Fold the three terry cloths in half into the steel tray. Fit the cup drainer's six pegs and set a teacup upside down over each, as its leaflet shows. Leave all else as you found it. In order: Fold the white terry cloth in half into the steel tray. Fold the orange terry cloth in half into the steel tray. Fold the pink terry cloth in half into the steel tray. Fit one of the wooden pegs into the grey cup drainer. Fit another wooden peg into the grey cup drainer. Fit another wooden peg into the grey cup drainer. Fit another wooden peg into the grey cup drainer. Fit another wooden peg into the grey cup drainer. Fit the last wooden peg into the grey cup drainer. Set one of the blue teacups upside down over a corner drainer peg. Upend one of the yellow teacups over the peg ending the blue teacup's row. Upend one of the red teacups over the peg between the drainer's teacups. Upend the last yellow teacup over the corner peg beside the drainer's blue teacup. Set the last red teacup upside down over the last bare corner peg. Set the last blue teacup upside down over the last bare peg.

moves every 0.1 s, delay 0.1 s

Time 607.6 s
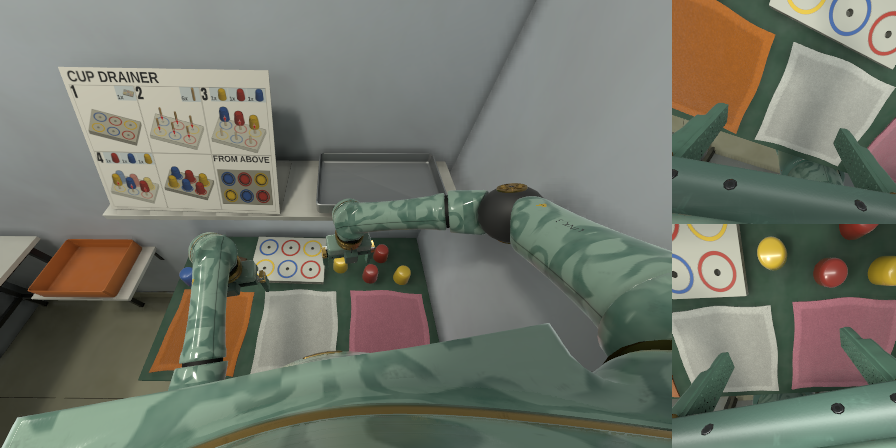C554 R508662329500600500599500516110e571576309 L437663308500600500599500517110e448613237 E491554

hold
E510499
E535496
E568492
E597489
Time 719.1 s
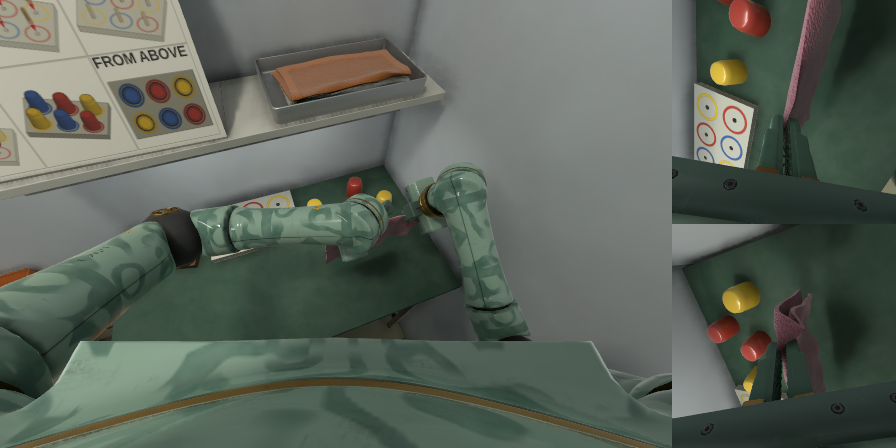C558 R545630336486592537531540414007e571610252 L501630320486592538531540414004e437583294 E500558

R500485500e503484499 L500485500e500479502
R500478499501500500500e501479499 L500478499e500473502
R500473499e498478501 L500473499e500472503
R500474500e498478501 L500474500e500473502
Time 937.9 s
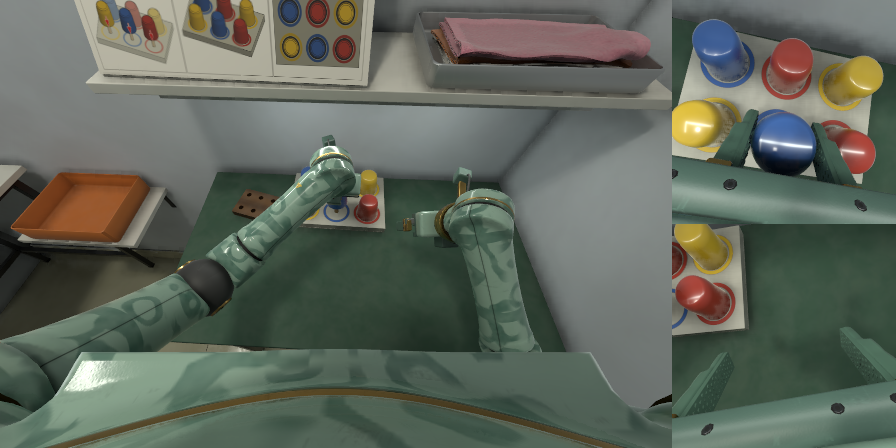C558 R552621324498587550600500504110e574612238 L500628353504586550600500492052e447597278 E500558

L500505500
L500505500
L500504500
L500504499
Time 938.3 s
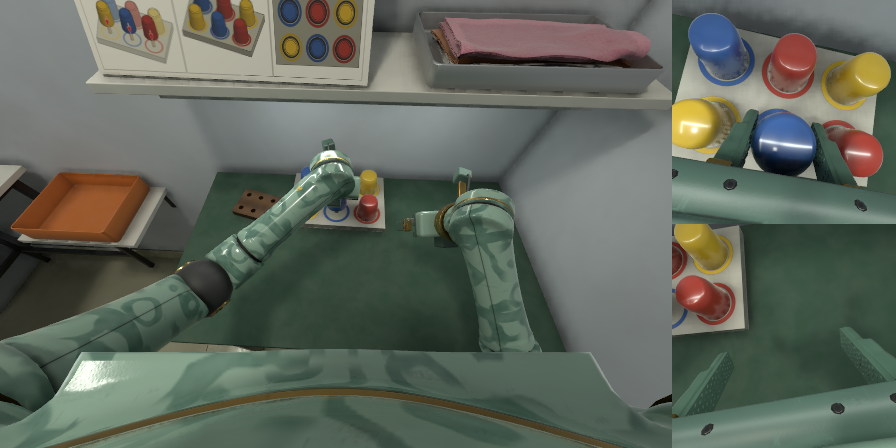C558 R552621324498587550600500504110e574612238 L500631353504587550600500492052e446598278 E500558

L500505499
L500505499
L500505500
L500505500
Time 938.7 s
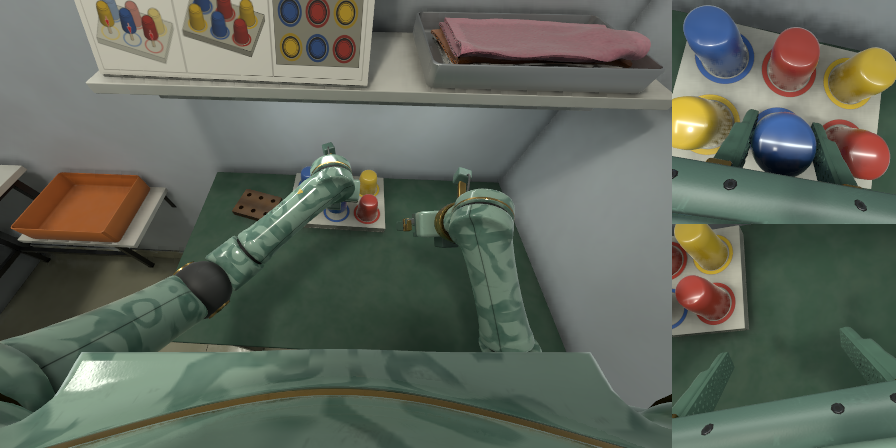C558 R552621324498587550600500504110e574612238 L500633353504587550600500492052e446598278 E500558

L500505499
L500505499
L500504500
L500504500
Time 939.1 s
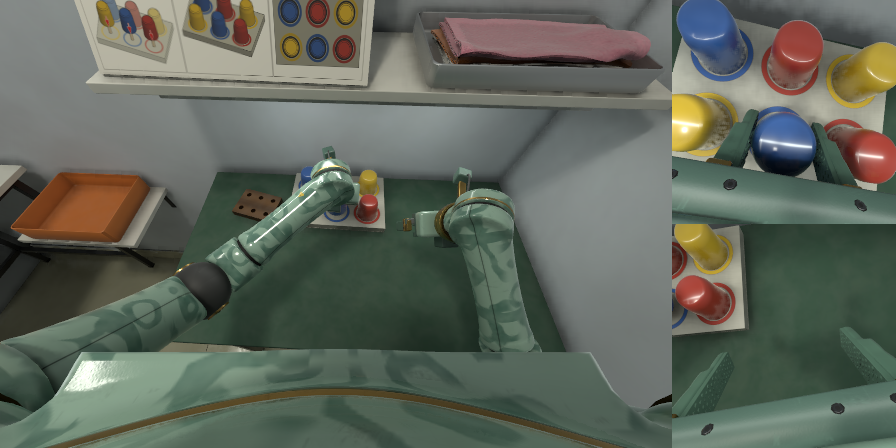C558 R552621324498587550600500504110e574612239 L500636353504587550600500492052e446598277 E500558

L500505500
L500505499
L500504499
L500504500
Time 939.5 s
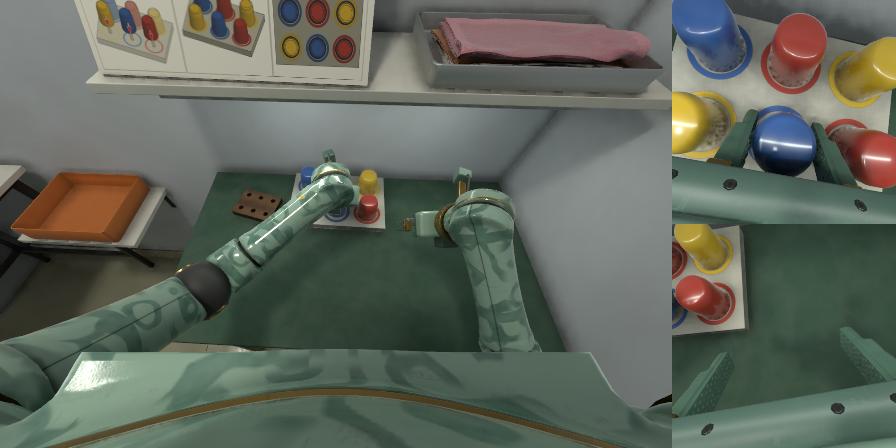C558 R552621324498587550600500504110e574612238 L500638353504587550600500492052e446598277 E500558

L500504500
hold
L500501499
L500501499
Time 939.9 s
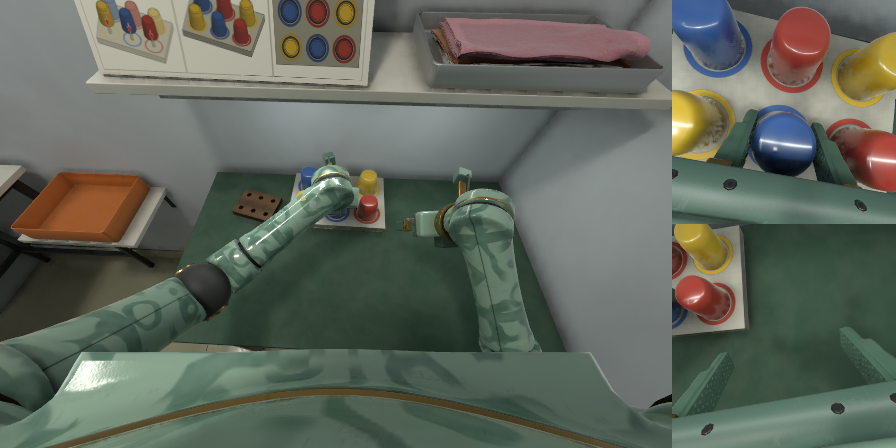C558 R552621324498587550600500504110e574612238 L500639353504587550600500492052e445598277 E500558

L500501500
hold
L500500500
L500501499
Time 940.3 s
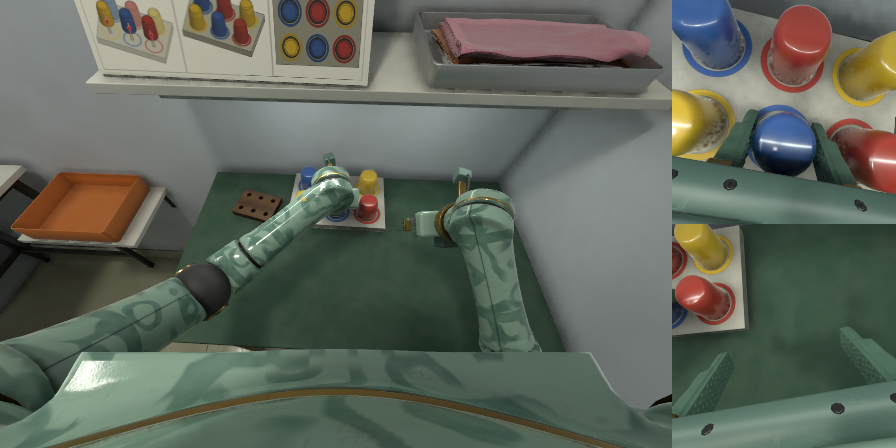C558 R552621324498587550600500504110e574612238 L500640353504587550600500492052e445598277 E500558

L500501499
hold
L500501500
hold
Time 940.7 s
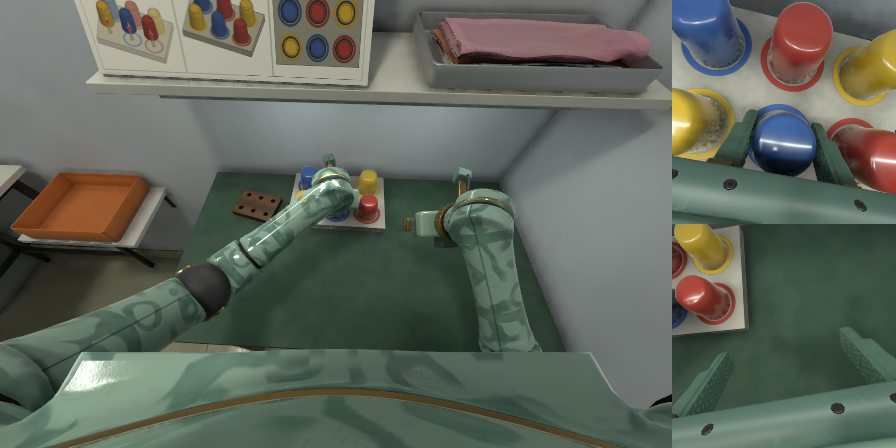C558 R552621324498587550600500504110e574612239 L500641353504587550600500492052e445599277 E500558

L500499500
hold
hold
hold
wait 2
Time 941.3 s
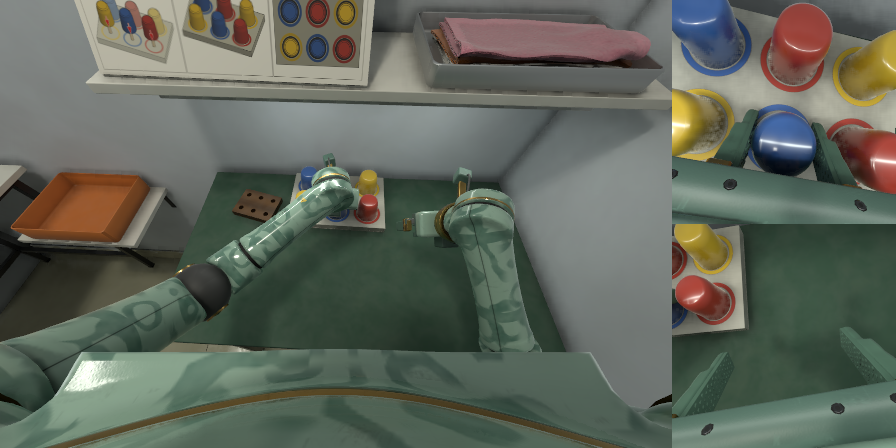C558 R552621324498587550600500504110e574612239 L500640353504587550600500492052e445599277 E500558

L500500499500500500518
hold
hold
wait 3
L500497499
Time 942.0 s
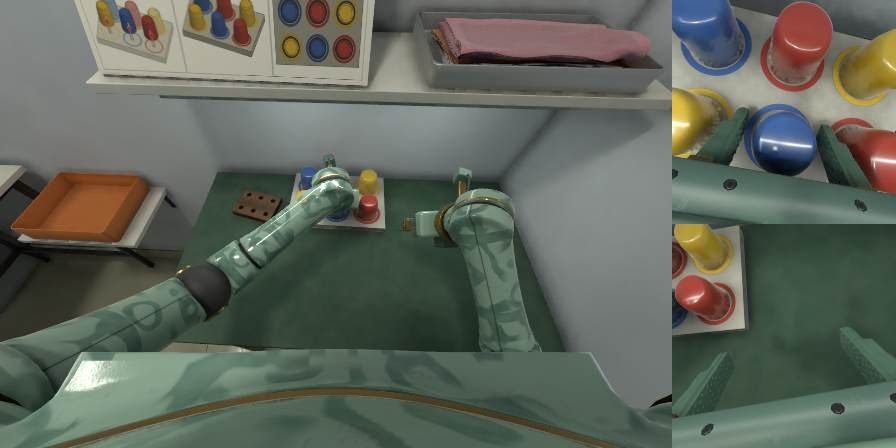C558 R552621324498587550600500504110e574612239 L500641353504587550600500492070e445599277 E500558

L499494497
L499491495
L499489493
L499486492
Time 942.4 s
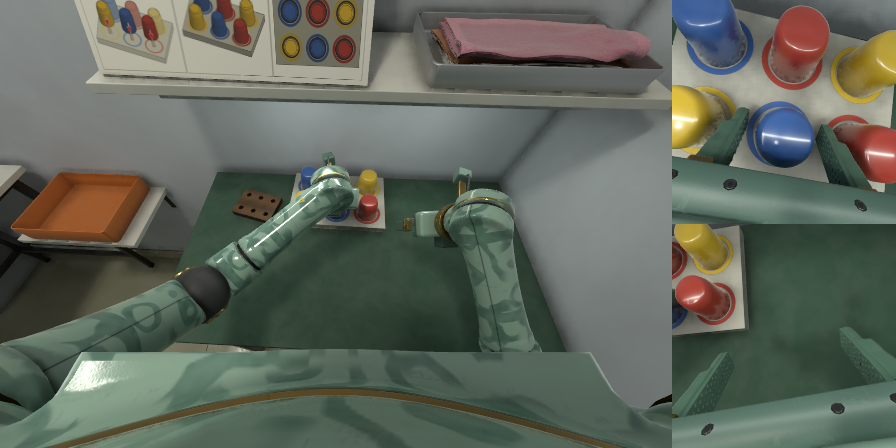C558 R552621324498587550600500504110e574612239 L500638352504587550600500492070e445599276 E500558

L499484490
L499482490
L499482490
L498484490
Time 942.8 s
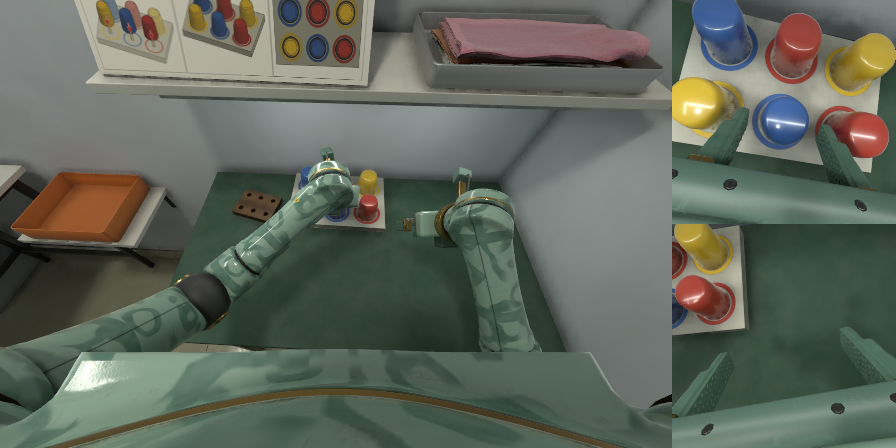C558 R552621324498587550600500504110e574612239 L499630348504586550600500492070e445601274 E500558

L496485490500500500503
L491486490
L487488489500500500506e492504494
L481490489
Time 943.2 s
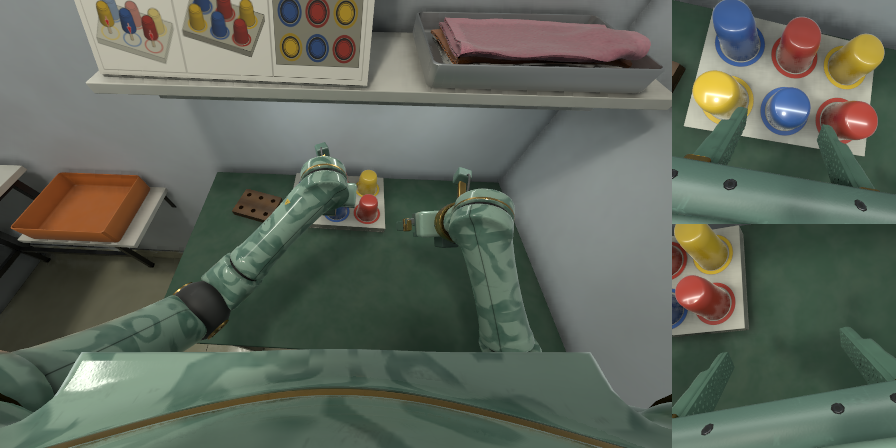C558 R552621324498587550600500504110e574612239 L497624343505586550600499492080e445603271 E500558

L476493489500501501508
L473495490
L470497490499501500508
L468497489499501500500
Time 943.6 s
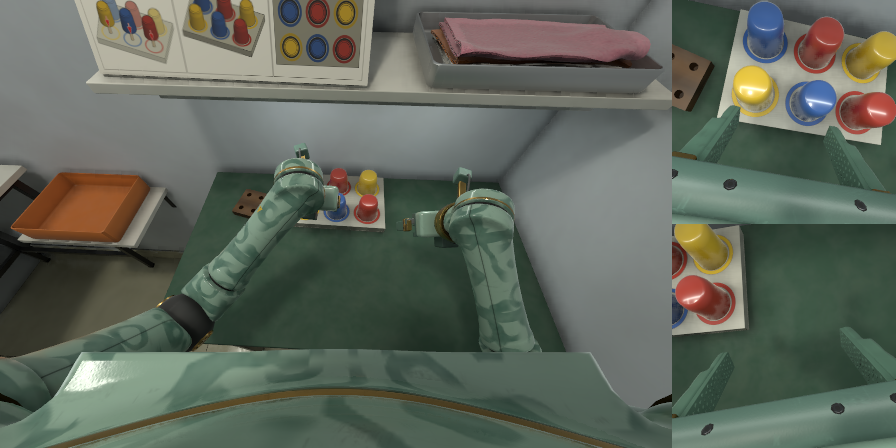C558 R552621324498587550600500504110e574612239 L486621338505586550600500490096e439605266 E500558

L468497489500501500507e473503488
L468497489500501500500e472501489
L469497490500501500505
L473498491500501501500
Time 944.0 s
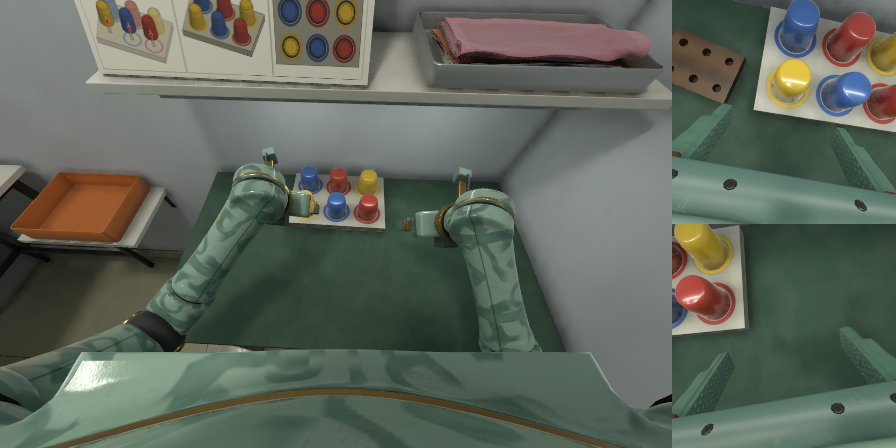C558 R552621324498587550600500504110e574612239 L472619333506586550599499488108e427607261 E500558

L478498493500501501503
L483498495
L488499496499501500500
L494499497
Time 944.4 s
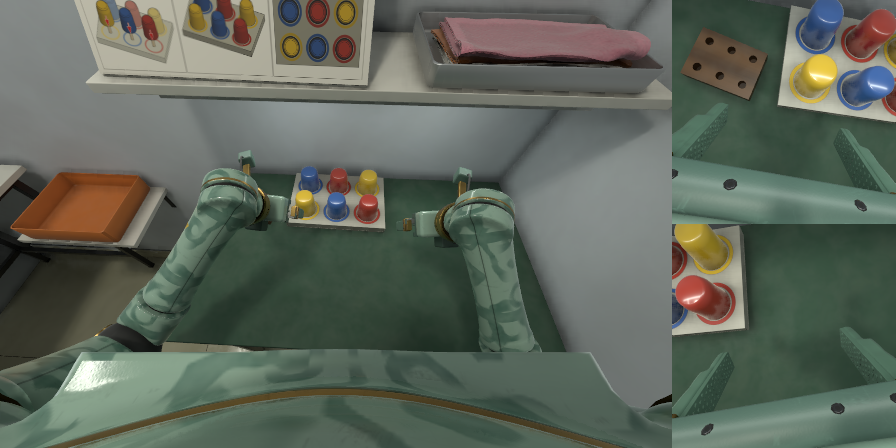C558 R552621324498586550600500504110e574612239 L464619331507586550599500487110e419606256 E500558

L498499499
hold
hold
E491491
E468468
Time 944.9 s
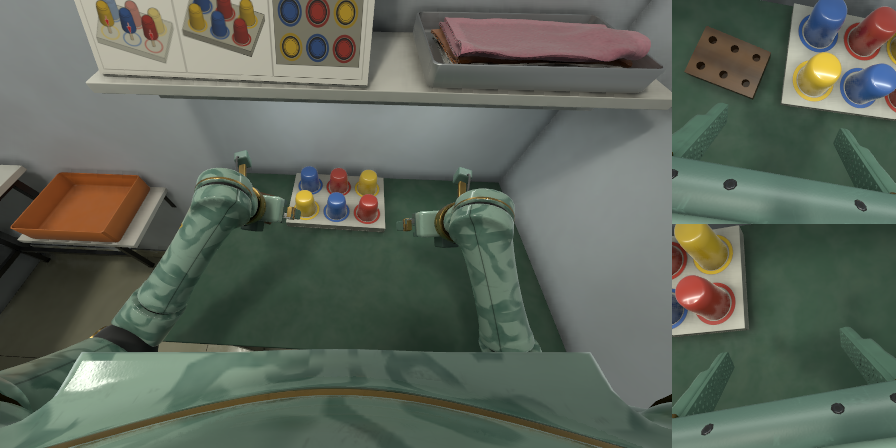C558 R552621324498587550600500504110e574612239 L463618330507587549599500486110e418606255 E500558

E439439
E418418
E417417
E439439
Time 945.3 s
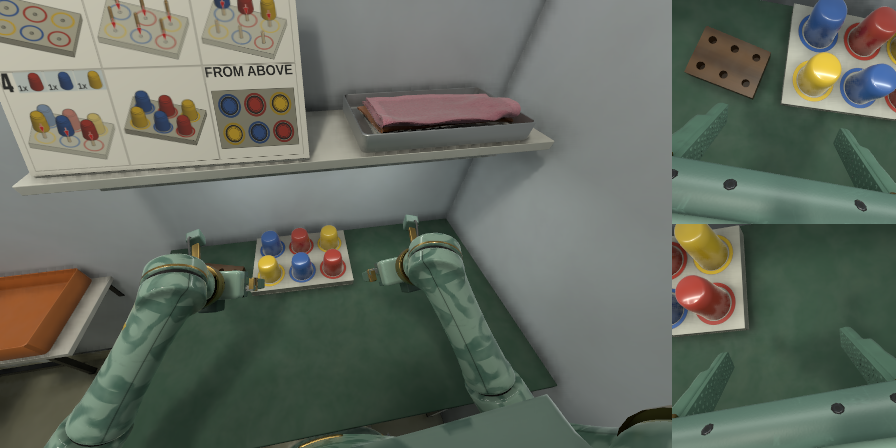C543 R527626330486587548596500529110e569618253 L439624314494587550599500512110e414611230 E485543

hold
hold
hold
hold
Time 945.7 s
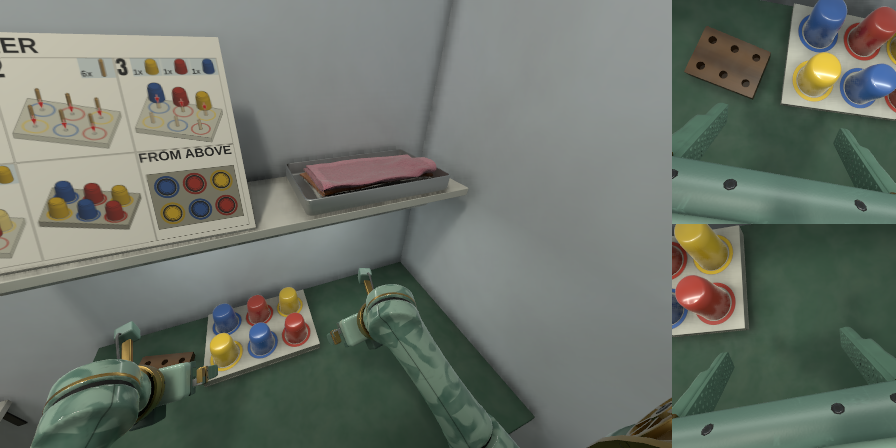C534 R510630331478587545590500544110e565621262 L426627302487587548596500527110e415615215 E476534

hold
hold
hold
hold
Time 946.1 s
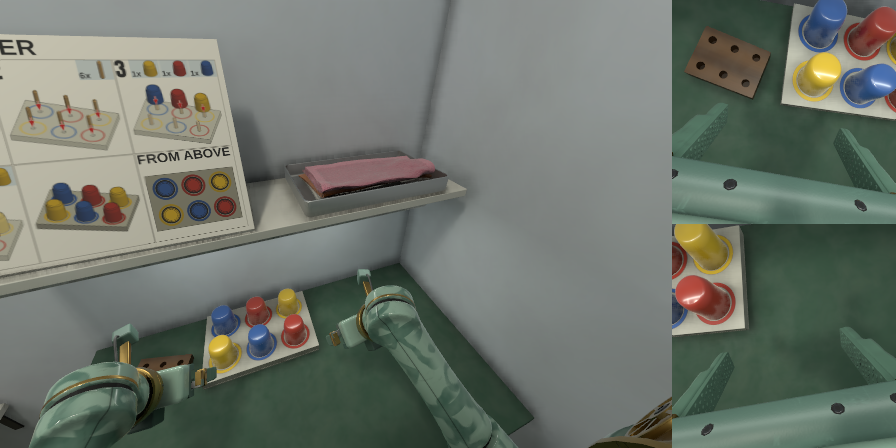C534 R510630331478587545590500544110e564621262 L426627301486587548596500527110e415615215 E476534

hold
hold
hold
hold
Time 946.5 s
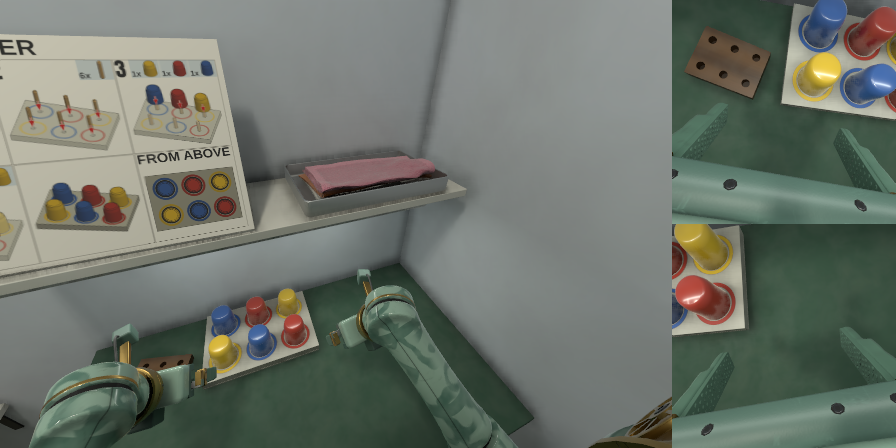C534 R510630331478587545590500544110e564621262 L426627301486587548596500527110e415615215 E476534

done
